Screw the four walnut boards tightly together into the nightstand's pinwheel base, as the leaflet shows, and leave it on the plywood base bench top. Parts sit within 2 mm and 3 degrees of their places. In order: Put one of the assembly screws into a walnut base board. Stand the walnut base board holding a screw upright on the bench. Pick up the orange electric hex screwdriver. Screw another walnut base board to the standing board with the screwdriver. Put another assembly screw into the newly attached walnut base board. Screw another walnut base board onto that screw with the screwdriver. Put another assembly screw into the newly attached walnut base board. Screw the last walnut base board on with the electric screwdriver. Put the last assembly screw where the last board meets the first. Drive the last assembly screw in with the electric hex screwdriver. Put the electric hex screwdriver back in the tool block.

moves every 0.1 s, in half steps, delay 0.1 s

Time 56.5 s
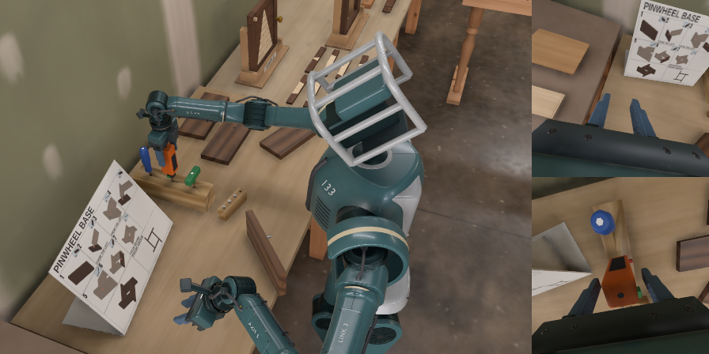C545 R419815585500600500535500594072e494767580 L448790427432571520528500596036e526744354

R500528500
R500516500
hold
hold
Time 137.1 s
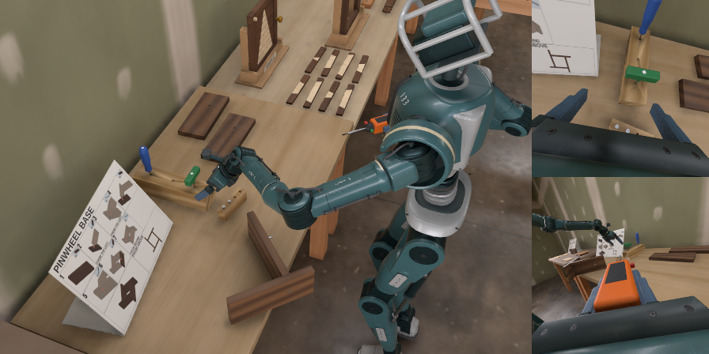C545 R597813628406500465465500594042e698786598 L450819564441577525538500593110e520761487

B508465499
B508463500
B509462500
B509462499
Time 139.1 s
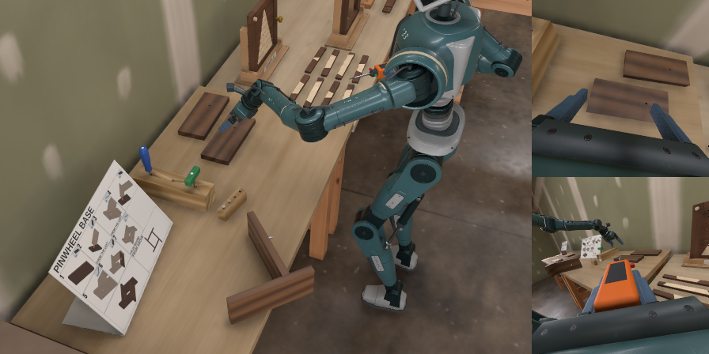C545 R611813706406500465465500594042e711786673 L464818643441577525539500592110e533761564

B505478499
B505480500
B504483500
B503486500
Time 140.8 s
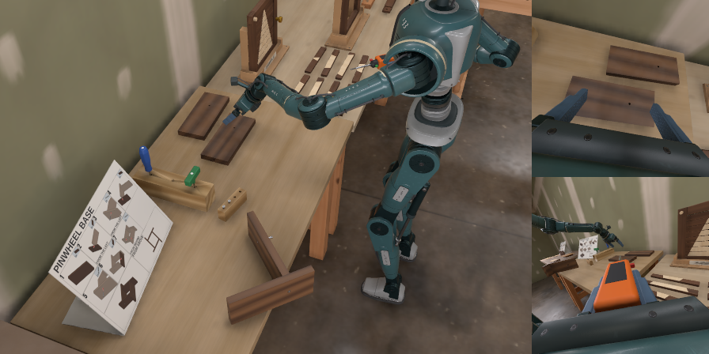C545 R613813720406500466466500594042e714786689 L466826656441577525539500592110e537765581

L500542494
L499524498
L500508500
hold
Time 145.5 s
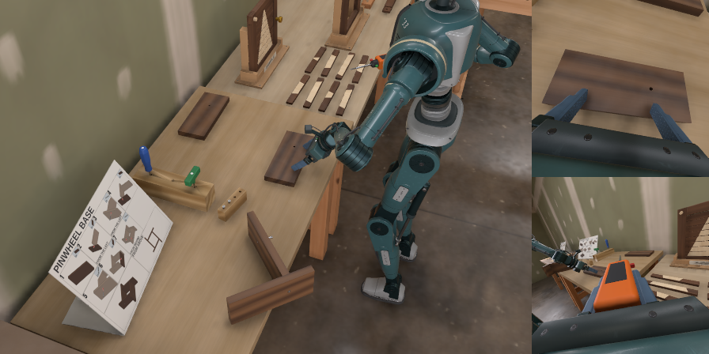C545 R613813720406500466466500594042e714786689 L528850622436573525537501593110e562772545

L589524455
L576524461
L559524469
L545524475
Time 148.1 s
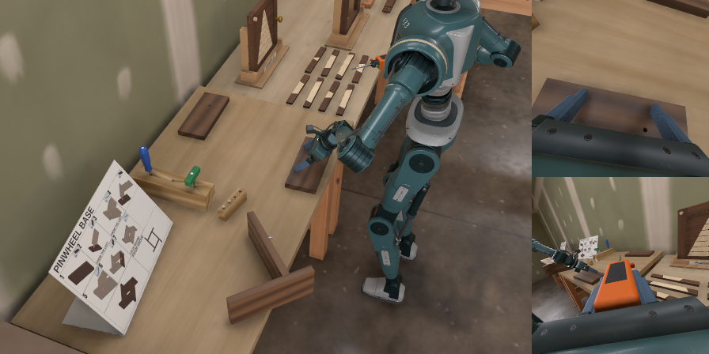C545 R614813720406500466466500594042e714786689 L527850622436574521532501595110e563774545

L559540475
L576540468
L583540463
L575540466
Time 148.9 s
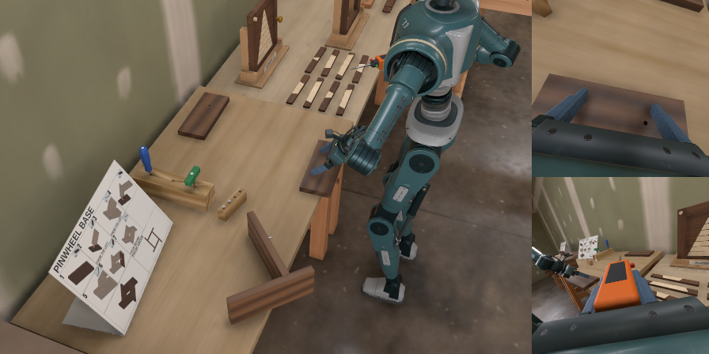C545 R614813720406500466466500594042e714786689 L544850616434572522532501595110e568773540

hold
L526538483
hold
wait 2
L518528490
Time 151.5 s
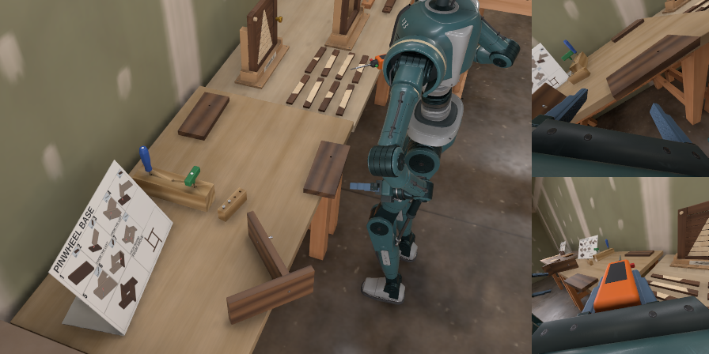C545 R613813720406500466466500594042e714786689 L575842579415529543550571550110e582768530

L514498517486522528500e502528512
L510500526484522528500
L510500532484522528500
L508498539486522528500
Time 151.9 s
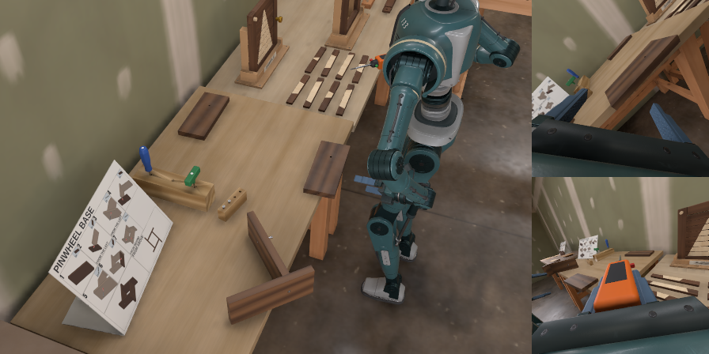C545 R613813720406500466466500594042e714786689 L577842584418517554540585533110e583773533

L504498547486520528500
L502500552486520528500
L502500558486522528500
L498500566486522528500
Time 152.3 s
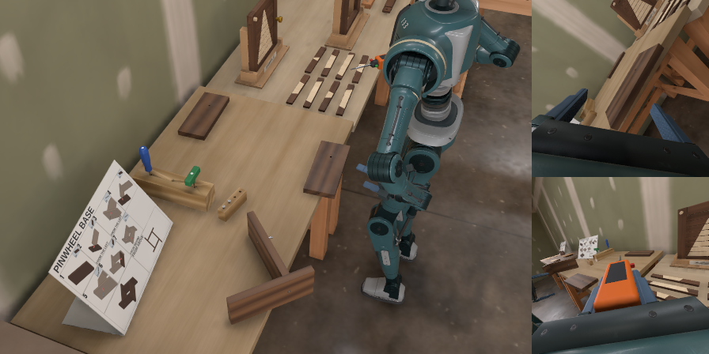C545 R613813720406500466466500594042e714786689 L578842593423509564528594520110e583776534

L496500573484522528500
L492500582483522526500
L488504590485522526500e481522525
L487520579488518523500e483534533
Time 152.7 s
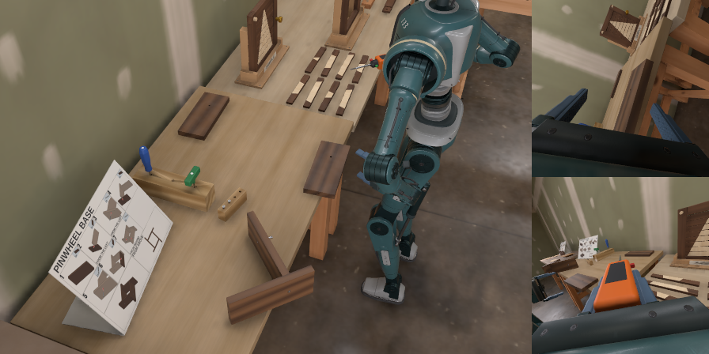C545 R613813720406500466466500594042e714786689 L577842609433502574510599506110e581780538

L492538561492514515500
L496552535496508508500
L500552513
L502536499
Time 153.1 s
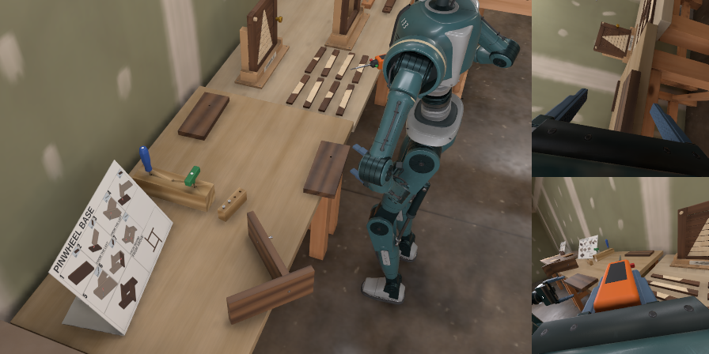C545 R613813720406500466466500594042e714786689 L575851620439499580500600500110e580790546

hold
hold
hold
L500500500
hold
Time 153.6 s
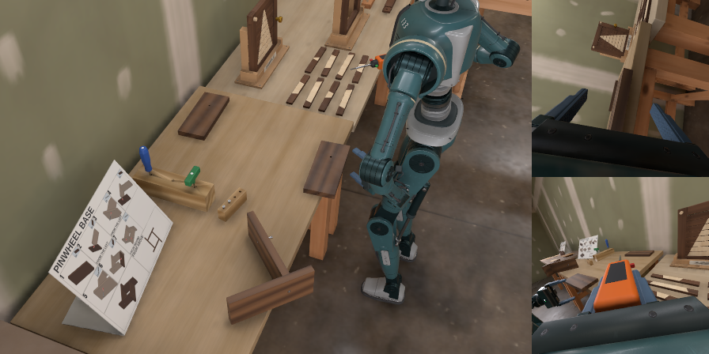C545 R613813720406500466466500594042e714786689 L575853620439500580500600500110e580791547

hold
L484504488500500500460
L466508477500500500460
L449508472500500500460
L444508474500500500460
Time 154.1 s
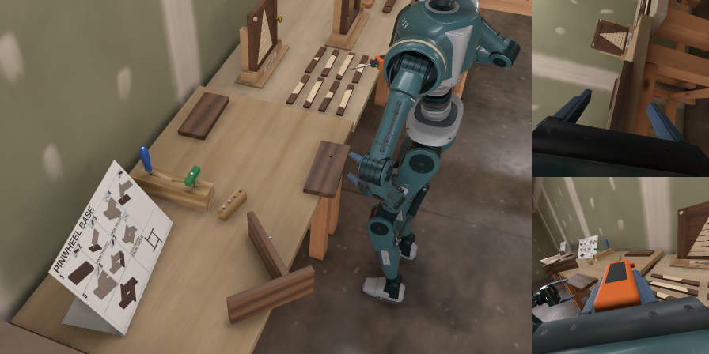C545 R613813720406500466466500594042e714786689 L570854617439500580500600500093e579790546

L449506485498500501460
L461504496500500500465
L471500501500500500500
L480500502
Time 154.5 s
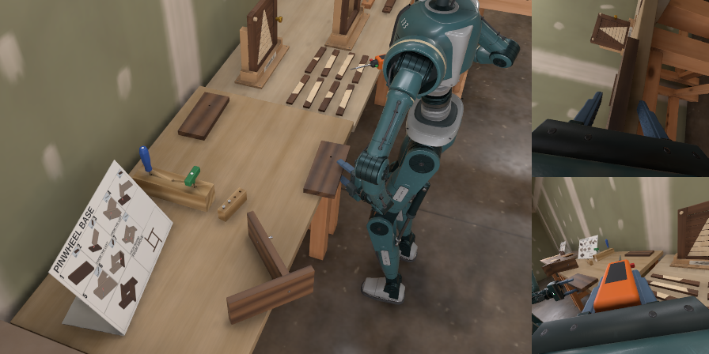C545 R613813720406500466466500594042e714786689 L560855614440500580500600500052e576787545

L488500502
hold
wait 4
L503500501
hold
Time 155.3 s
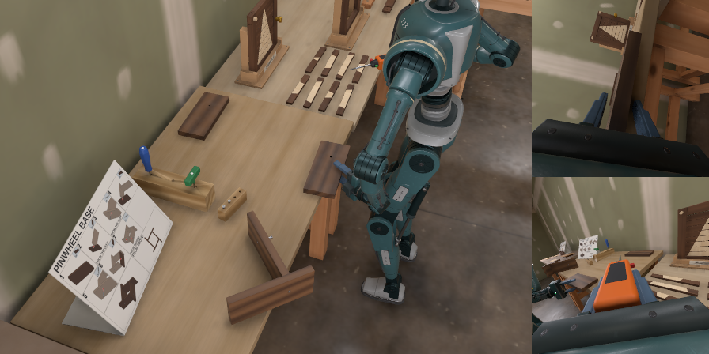C545 R613813720406500466466500594042e714786689 L558855615439500580500600500044e576787545

hold
hold
L500500500500500500460
L500500500500500500460
L500500500500500500460
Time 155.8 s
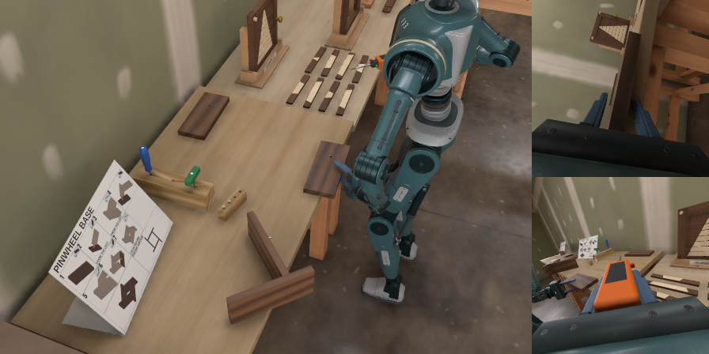C545 R613813720406500466466500594042e714786689 L559855615439500580500600500036e576787545

hold
hold
hold
hold
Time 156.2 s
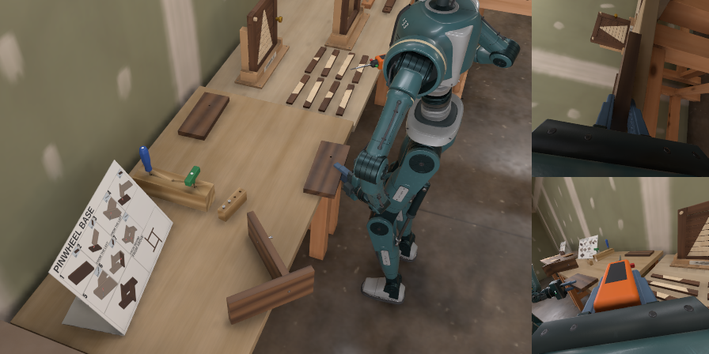C545 R613813720406500466466500594042e714786689 L559855615439500580499600500022e576787545

hold
L503488497
L505474496
L500454500504498499500
L492442507506494498500
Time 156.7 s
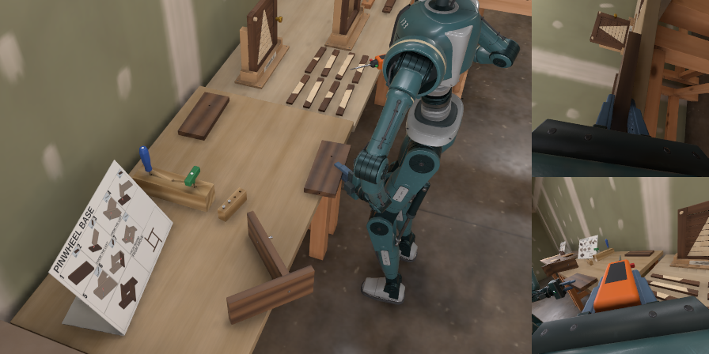C545 R613813720406500466466500594042e714786689 L559851614439501579501600499022e575783542

L469442520510486493500e484474490
L448446533517480488500
L437452539520476485500
L438454536522476483500
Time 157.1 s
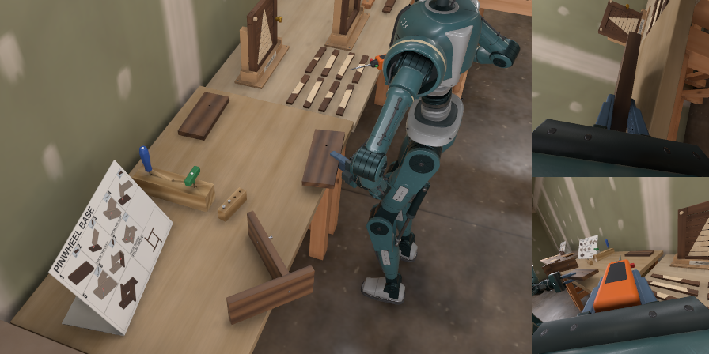C545 R613813720406500466466500594042e714786689 L553841618432500574507600507022e573779541

L441456538522476483500
L444458536520476483500
L444458536520474483500
L448458533520474485500
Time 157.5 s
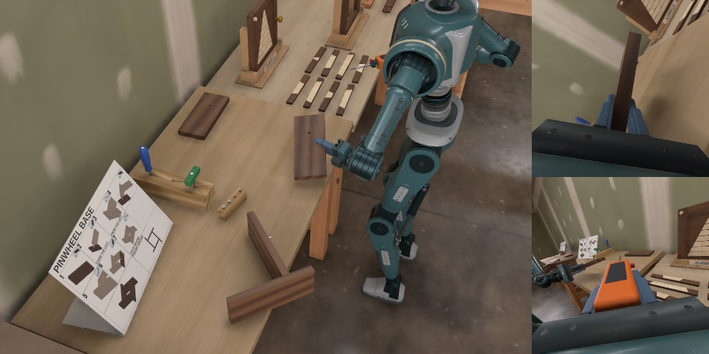C545 R613813720406500466466500594042e714786689 L539831627418500558519595526022e570780543

L449460533520476485500
L451462532520476483500
L452462534520476483500e480518531
L454464533520476485500e480520536
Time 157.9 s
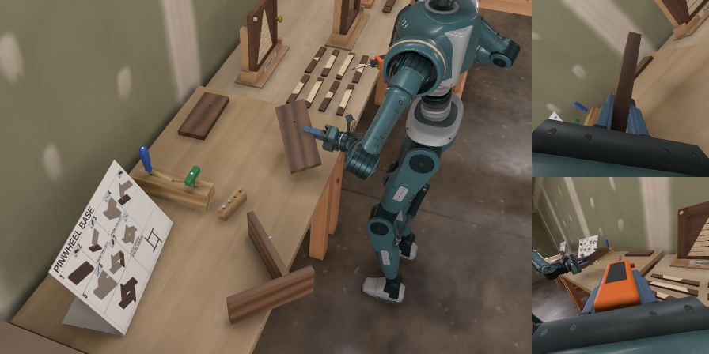C545 R613813720406500466466500594042e714786689 L528823634409504541524586544022e567784549

L455464531520476485500e480522538
L457466530520476483500
L459466530520476483500
L461468529520476483500
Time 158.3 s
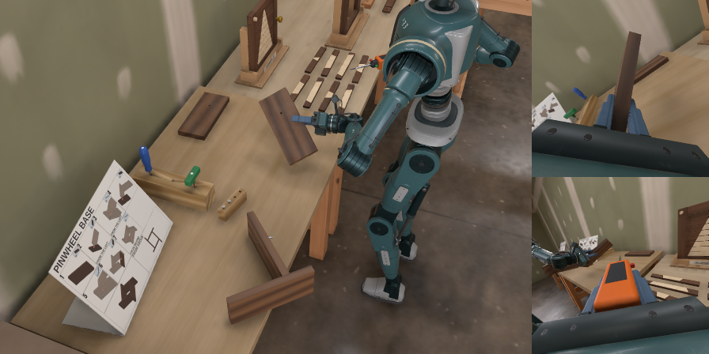C545 R613813720406500466466500594042e714786689 L520817640404510527525576559022e564787555

L463470528520476483500
L463470530519476486500
L465470530519476486500
L467470529520476483500
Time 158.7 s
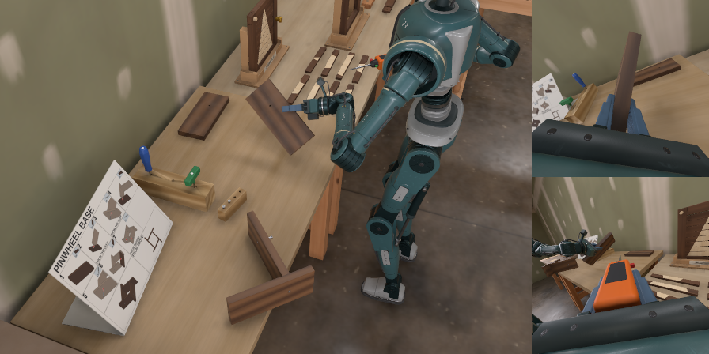C545 R613813720406500466466500594042e714786689 L511811646403520511522563574022e561792565

L470472526520476483500
L472472525520476483500
L474474525520474483500
L475474527520474483500
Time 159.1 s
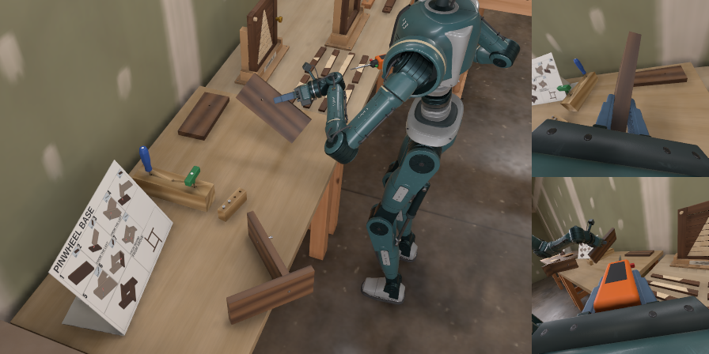C545 R613813720406500466466500594042e714786689 L505805652406533498515549586022e558796578

L477476526518476484500
L479476526519476486500
L481478525520476485500
L482478524520476483500
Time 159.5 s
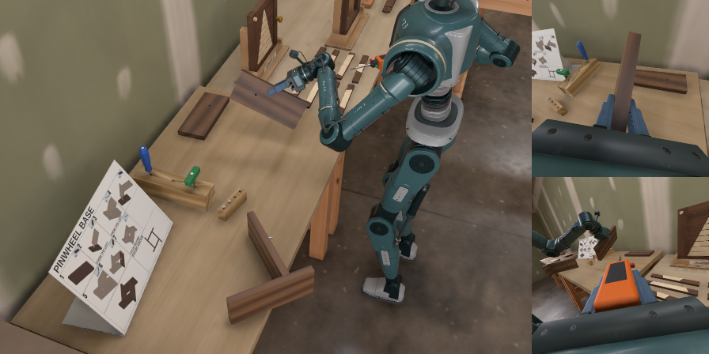C545 R613813720406500466466500594042e714786689 L499800658413547485501532595022e555797597

L484478524520476483500
L487478525520476483500
L487480525520476483500
L489480524520476483500
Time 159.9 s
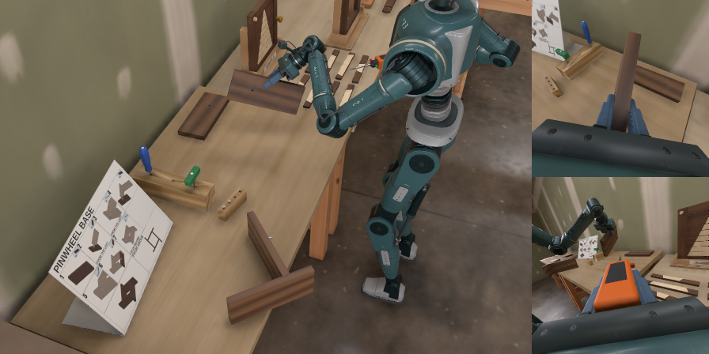C545 R613813720406500466466500594042e714786689 L496796662423560479489520597022e553795607

L491482524520476483500
L493480523520476483500
L494480521519476486500e523490573
L497484518517476486500e540498582
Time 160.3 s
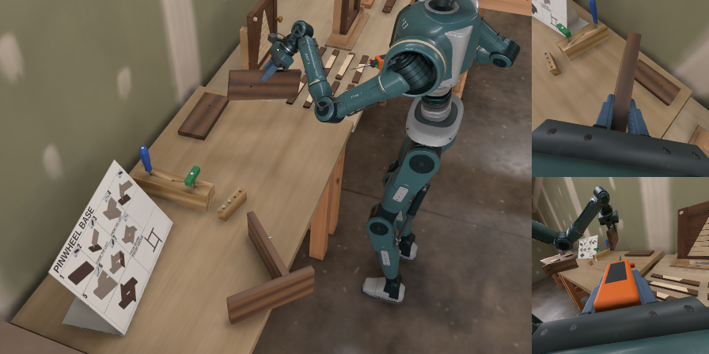C545 R613813720406500466466500594042e714786689 L494793667436573476473507596022e552790619

L503492516515482487500e536496568
L502492512512486490500e521490546
Le510494524
L501496502502498499500
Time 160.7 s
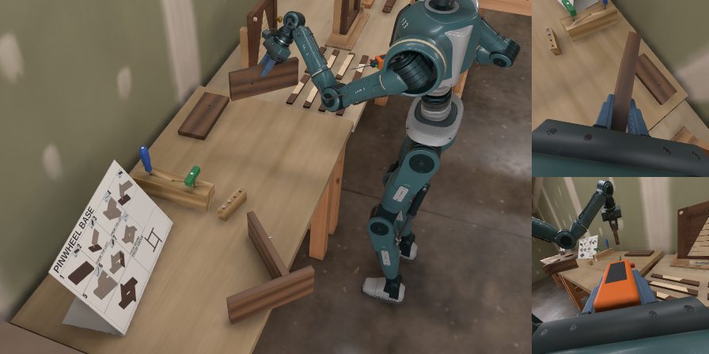C545 R613813720406500466466500594042e714786689 L493791671447582476459500591022e559789634

hold
L502496499500500500500
hold
B500501500
B500503500
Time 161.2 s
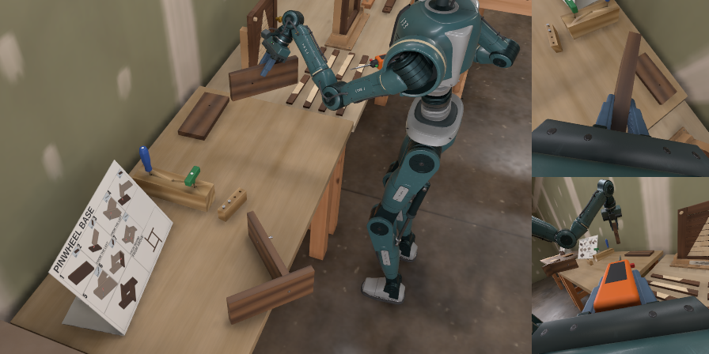C545 R613813720406500466466500594042e714786689 L493791671447582476459500591022e559789634

B499506500
B499508500
B499510500
B498511501
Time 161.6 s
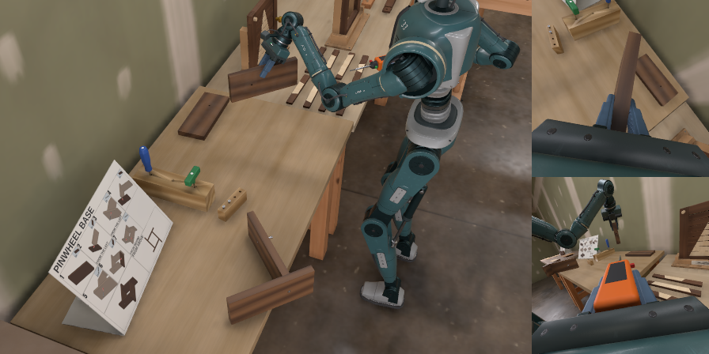C545 R612813717406500466466500594042e713786686 L493791668447582476459500591022e559789631

B498513501
B498516501
B498518500
B497520500
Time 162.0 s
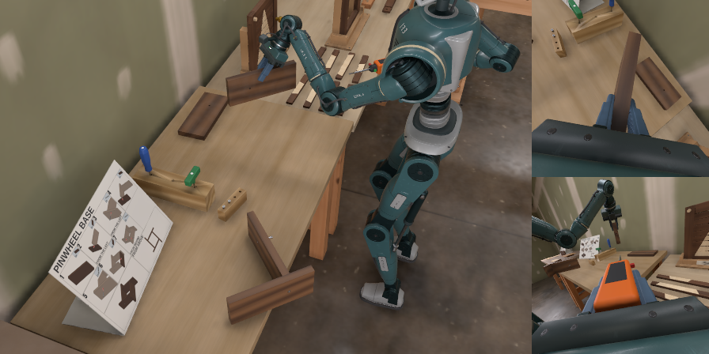C545 R611813711406500465465500594042e712786681 L491791662447582476459500591022e557789626

B497522500
B497524501
L500498500 B497525501
B497527501
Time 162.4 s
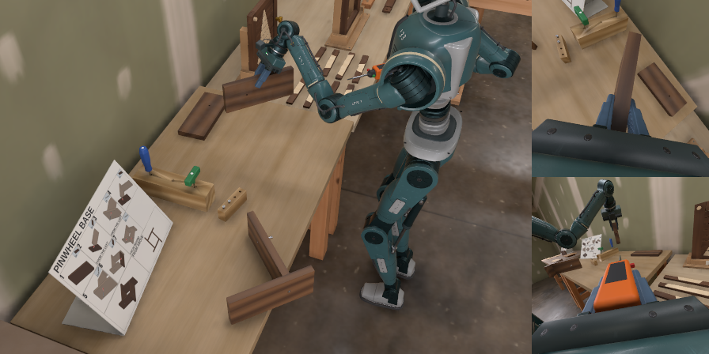C545 R608813701406500465465500594042e709786670 L488791651447582476458500591022e554789615

B496529501
B496531501
B496532501
B496533501
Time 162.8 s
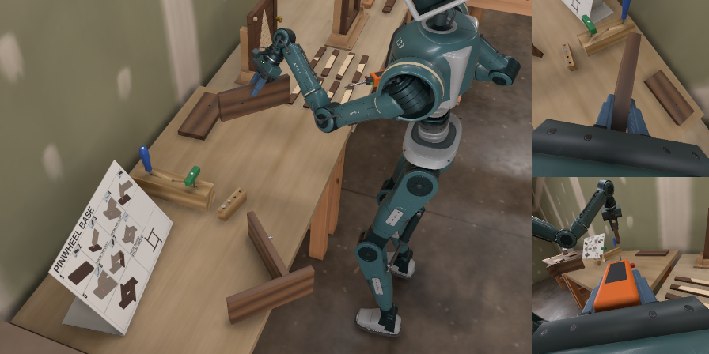C545 R604813690406500465465500594042e706786661 L485791640447582476458500591022e552789605

B495534501
B495536501
B495537501
B495538501
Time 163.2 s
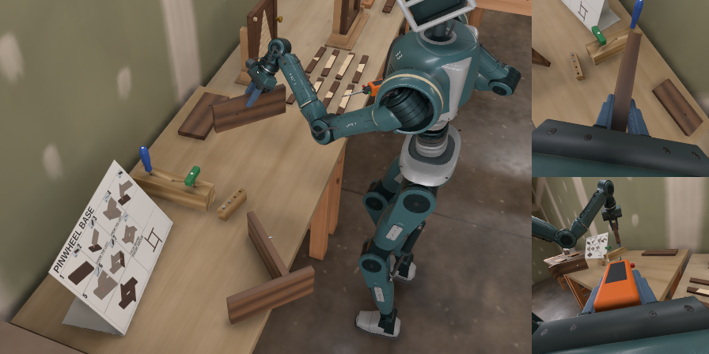C545 R600813675406500465465500594042e702786647 L481791626448582476458500591022e548789591

B495538501
B495539501
B495540501
B495541501
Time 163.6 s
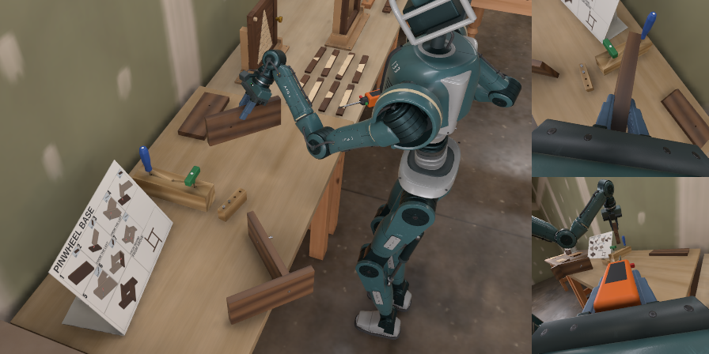C545 R595813657407500464464500593042e696786627 L476791607448582476458500591022e542789571

B495542501
B495541501
B495541501
B494542501
